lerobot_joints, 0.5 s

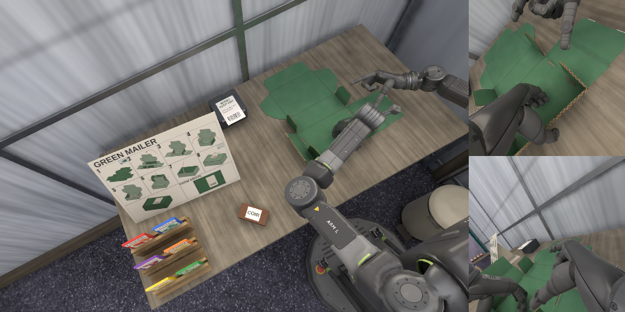R joints 40 43 -45 72 140 -44 -22, 547 -163 114, -12 94 -33, 96 19 20, 72, tips 15 -13 123, 15 106 123, 6 43 74, -10 41 66, -21 39 60. L joints 62 7 -75 84 48 -90 63, 437 -54 31, -38 4 -92, -92 12 38, 60, tips 15 -10 124, 21 -85 125, 4 -85 125, -13 -86 122, -28 -87 109. Torso joints 342. Base. Camera 178 430 1008, 39 -8 -92, -44 -89 -11
{"right_j1.pos": 40.0, "right_j2.pos": 43.2, "right_j3.pos": -45.5, "right_j4.pos": 71.9, "right_j5.pos": 140.4, "right_j6.pos": -43.8, "right_j7.pos": -21.9, "right_grip.pos": 75, "right_thumb_x.pos": 14.7, "right_thumb_y.pos": -12.5, "right_thumb_z.pos": 122.6, "right_index_x.pos": 15.2, "right_index_y.pos": 106.1, "right_index_z.pos": 123.3, "right_middle_x.pos": 6.3, "right_middle_y.pos": 43.4, "right_middle_z.pos": 74.5, "right_ring_x.pos": -9.8, "right_ring_y.pos": 40.7, "right_ring_z.pos": 66.3, "right_little_x.pos": -21.4, "right_little_y.pos": 38.9, "right_little_z.pos": 59.9, "left_j1.pos": 62.4, "left_j2.pos": 7.4, "left_j3.pos": -74.7, "left_j4.pos": 84.4, "left_j5.pos": 48.0, "left_j6.pos": -90.2, "left_j7.pos": 63.1, "left_grip.pos": 62, "left_thumb_x.pos": 15.3, "left_thumb_y.pos": -10.0, "left_thumb_z.pos": 123.7, "left_index_x.pos": 21.0, "left_index_y.pos": -85.0, "left_index_z.pos": 125.3, "left_middle_x.pos": 4.2, "left_middle_y.pos": -84.8, "left_middle_z.pos": 125.5, "left_ring_x.pos": -12.7, "left_ring_y.pos": -85.7, "left_ring_z.pos": 121.7, "left_little_x.pos": -27.7, "left_little_y.pos": -87.3, "left_little_z.pos": 109.4, "t1.pos": 342.2, "forward.pos": 0.0, "left.pos": 0.0, "turn_left.pos": 0.0}

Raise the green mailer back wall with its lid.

{"right_j1.pos": 42.3, "right_j2.pos": 39.4, "right_j3.pos": -48.6, "right_j4.pos": 65.0, "right_j5.pos": 135.9, "right_j6.pos": -38.3, "right_j7.pos": -8.2, "right_grip.pos": 75, "right_thumb_x.pos": 14.8, "right_thumb_y.pos": -12.1, "right_thumb_z.pos": 123.0, "right_index_x.pos": 15.2, "right_index_y.pos": 107.0, "right_index_z.pos": 123.3, "right_middle_x.pos": 6.1, "right_middle_y.pos": 43.7, "right_middle_z.pos": 73.7, "right_ring_x.pos": -9.8, "right_ring_y.pos": 40.7, "right_ring_z.pos": 65.8, "right_little_x.pos": -21.2, "right_little_y.pos": 38.9, "right_little_z.pos": 60.0, "left_j1.pos": 62.1, "left_j2.pos": 7.0, "left_j3.pos": -74.9, "left_j4.pos": 82.9, "left_j5.pos": 48.8, "left_j6.pos": -90.2, "left_j7.pos": 62.2, "left_grip.pos": 68, "left_thumb_x.pos": 14.3, "left_thumb_y.pos": -10.1, "left_thumb_z.pos": 124.7, "left_index_x.pos": 22.1, "left_index_y.pos": -96.4, "left_index_z.pos": 124.6, "left_middle_x.pos": 4.2, "left_middle_y.pos": -84.8, "left_middle_z.pos": 125.5, "left_ring_x.pos": -12.7, "left_ring_y.pos": -85.6, "left_ring_z.pos": 121.7, "left_little_x.pos": -27.7, "left_little_y.pos": -87.7, "left_little_z.pos": 109.6, "t1.pos": 341.8, "forward.pos": 0.1, "left.pos": 0.1, "turn_left.pos": 0.0}
